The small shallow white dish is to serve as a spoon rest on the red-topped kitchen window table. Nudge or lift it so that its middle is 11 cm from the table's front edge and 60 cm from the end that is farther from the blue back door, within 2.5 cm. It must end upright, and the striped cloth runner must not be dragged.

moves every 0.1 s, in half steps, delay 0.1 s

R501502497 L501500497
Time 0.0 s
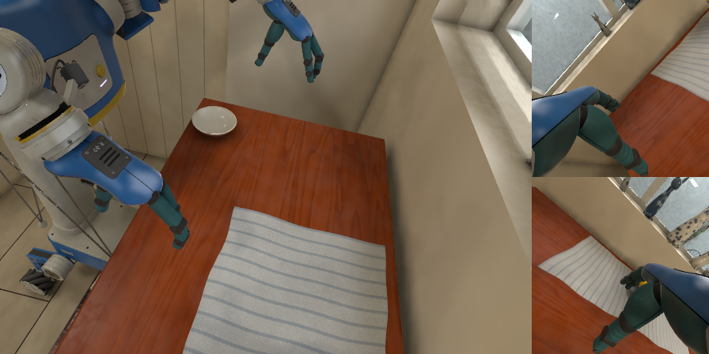C547 R472594312500600500595500470096t515488623i521606624m504606625e387590284 L523587410500600500405500530096t515512623i521394624m504394625e495568494

B496497500
B487489500
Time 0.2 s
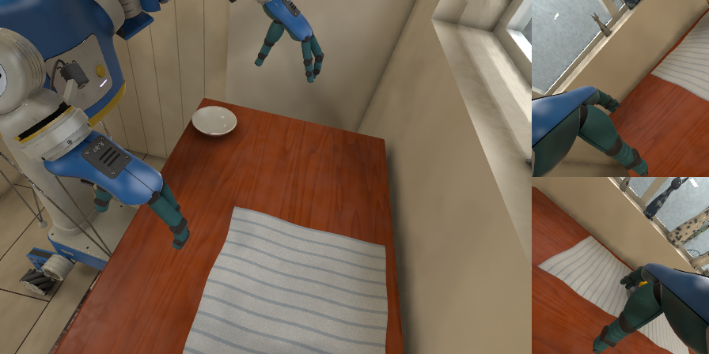C547 R472594312500600500595500470096t515488623i521606624m504606625e387590284 L523587410500600500405500530096t515512623i521394624m504394625e495568494

B475478500
B465469500
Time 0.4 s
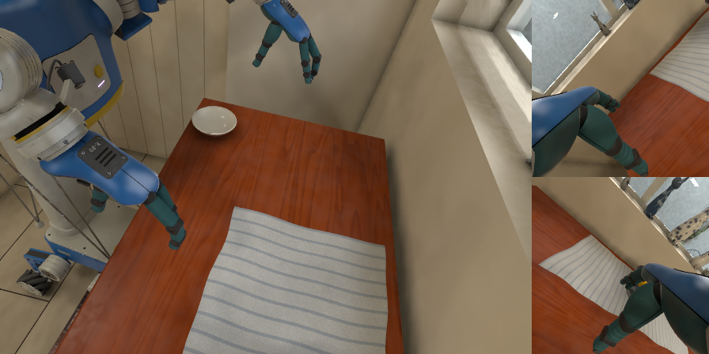C547 R470594312499600499595500470096t515488623i521606624m504606625e384590284 L521588409499600499405500530096t515512623i521394624m504394625e492568493

B460463500
L492496491 B459462499
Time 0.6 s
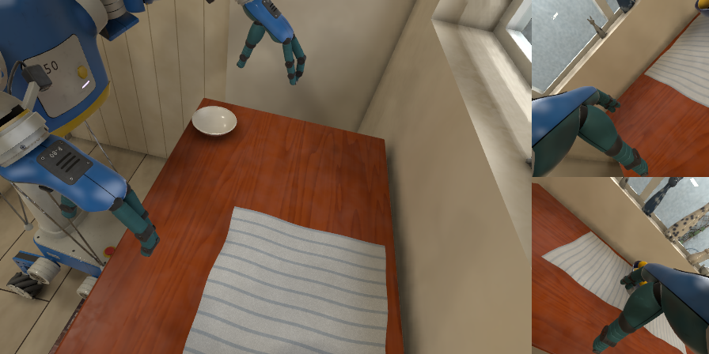C547 R460594307500600500595500470096t515488623i521606624m504606625e376590280 L510587405500600500405500530096t515512623i521394624m504394625e484568490

B464467500
B474477500
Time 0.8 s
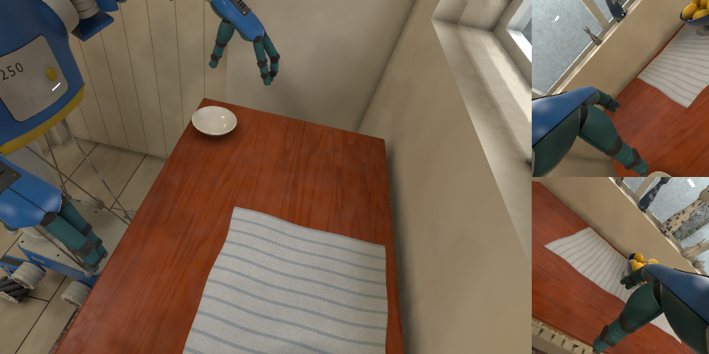C547 R446593301501600500595499470096t515488623i521606624m504606625e365590275 L497586398501600500405501530096t515512623i521394624m504394625e473568484

B486489500
hold
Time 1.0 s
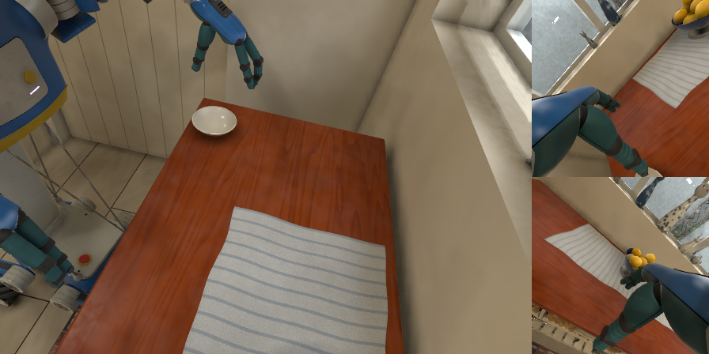C547 R440594297501600501595499470096t515488623i521606624m504606625e359590271 L491586394501600501405501530096t515512623i521394624m504394625e466568482

hold
hold
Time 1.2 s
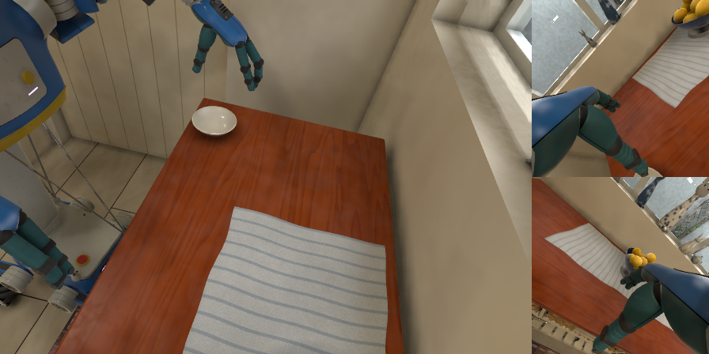C547 R442594298500600500595500470096t515488623i521606624m504606625e359590271 L493587395500600500405500530096t515512623i521394624m504394625e464569482

hold
hold
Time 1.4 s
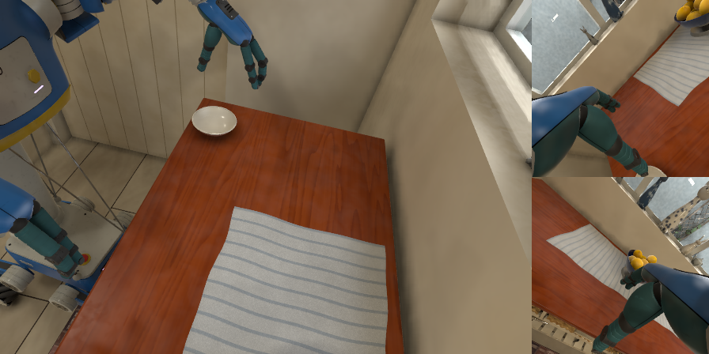C547 R443593300500600499595500470096t515488623i521606624m504606625e359589272 L494587398500600500405500530096t515512623i521394624m504394625e464569483

hold
hold
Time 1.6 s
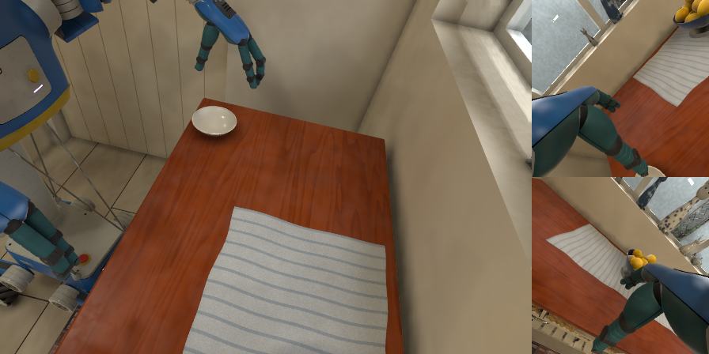C547 R442593299500600500595500470096t515488623i521606624m504606625e358590271 L493587396500600500405500530096t515512623i521394624m504394625e465569482

hold
hold
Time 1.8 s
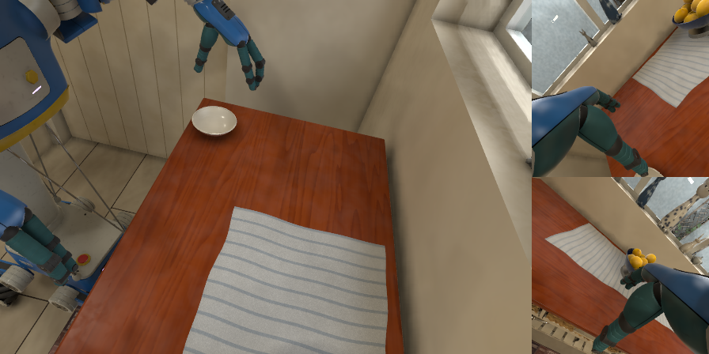C547 R442594298500600500595500470096t515488623i521606624m504606625e358590271 L493587395500600500405500530096t515512623i521394624m504394625e465568482

hold
L500518531494496501500t500497501i500503501m500504500
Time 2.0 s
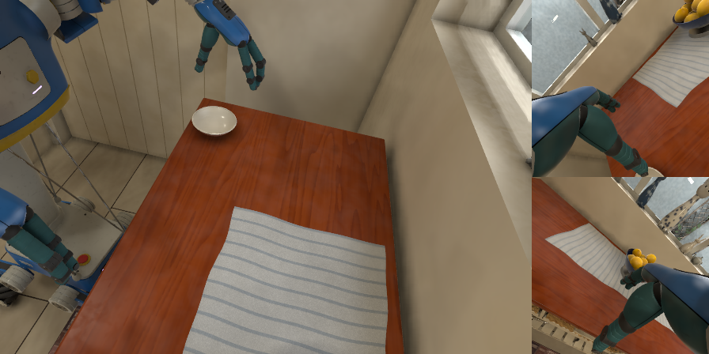C547 R442594298500600500595500470096t515488623i521606624m504606625e358590271 L493587396500600500405500530096t515512623i521394624m504394625e465569482

L497536558488494503500t500489501i500512501m500512500
L495550582486492504500t500489501m500512500
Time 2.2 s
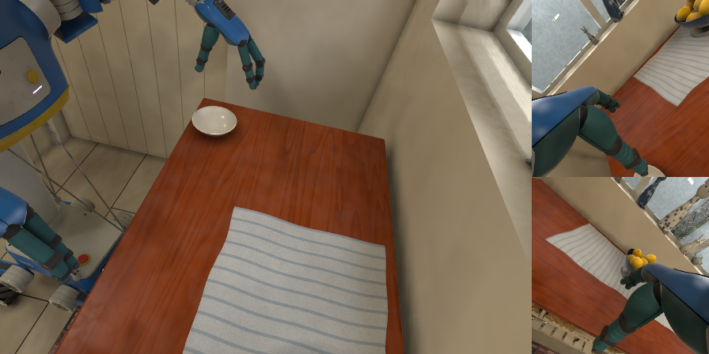C547 R442594298500600500595500470096t515488623i521606624m504606625e358590271 L493589399500600498404501528096t515511623i521396625m504396625e464569484

L492556593486492504500t500487500i500512500m500512500
L492560596486492504500t500498500i500499500m500501500
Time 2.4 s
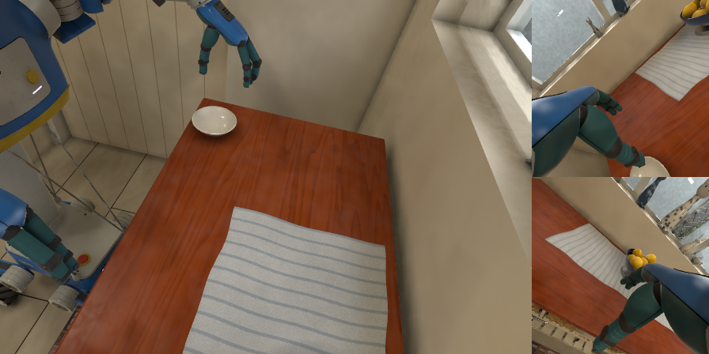C547 R442594298500600500595500470096t515488623i521606624m504606625e358590271 L492594407499600493403501526081t515502625i521406626m504405625e460573494

L492564596484492505500t500486501i500508501m500506500
L491566591486492504500t500495500i500502500m500501500
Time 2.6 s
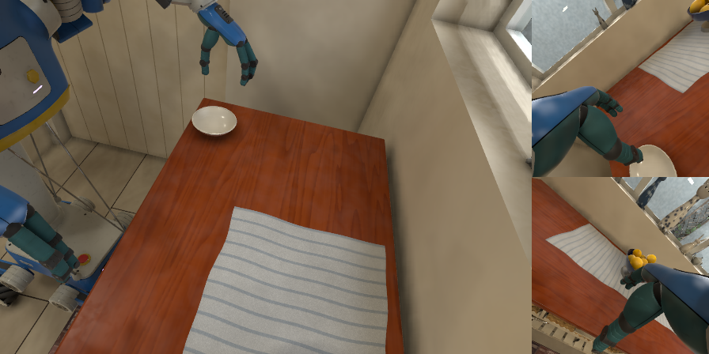C547 R442593299500600500595500470096t515488623i521606624m504606625e358590271 L491600417498599487403501523077t515499625i521407626m504407625e453575505

L493568590486492504500t500483500i500512500m500506500
L494570587486492504500t500502499i500500499m500502500
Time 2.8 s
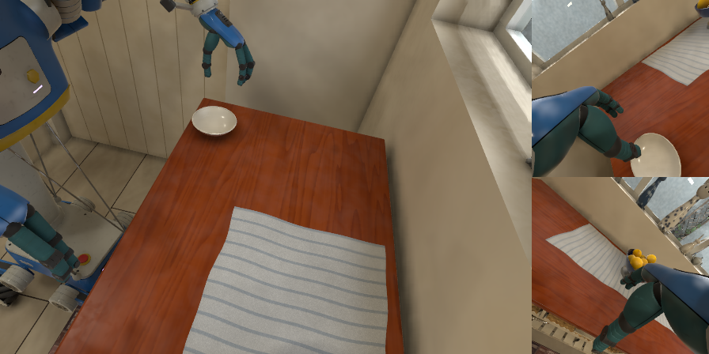C547 R442594299500600500595500470096t515488623i521606624m504606625e358590271 L489606426498598482402501520066t515491625i521412626m504410625e444576515

L494572583486492504500t500494500i500503500m500505500
L492578577486492504500t500508500i500496500m500501500
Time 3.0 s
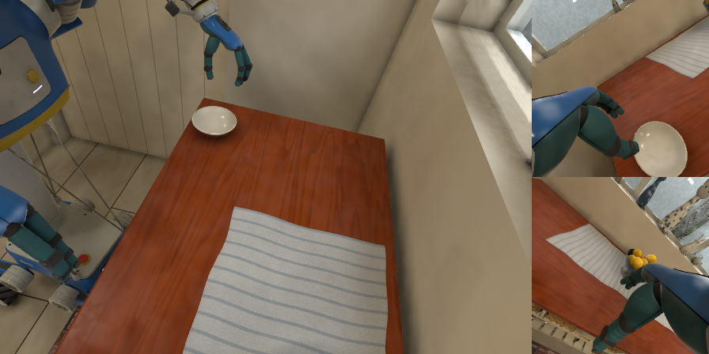C547 R442593299500600500595500470096t515488623i521606624m504606625e358590271 L489613435497597477402501517060t515488625i521415626m504412625e433573524

L495582566486492504500i500498500
L498576548488492503500m500498500
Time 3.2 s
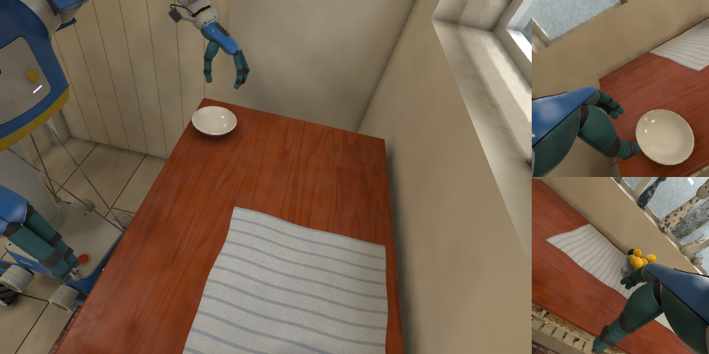C547 R442593299500600500595500470096t515488623i521606624m504606625e358590271 L487621443497596472401501515062t515490625i521413626m504413625e423567528

L502566527490494503500m500499500
L502540511494496501500
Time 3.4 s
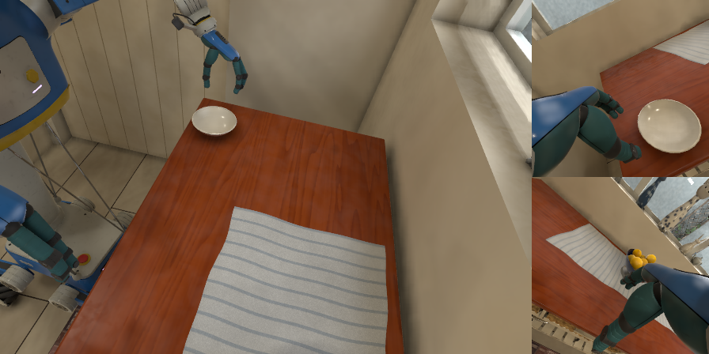C547 R442593299500600500595500470096t515488623i521606624m504606625e358590271 L487628447497595468401501512067t515494625i521412626m504412625e417563529

L504518502
hold
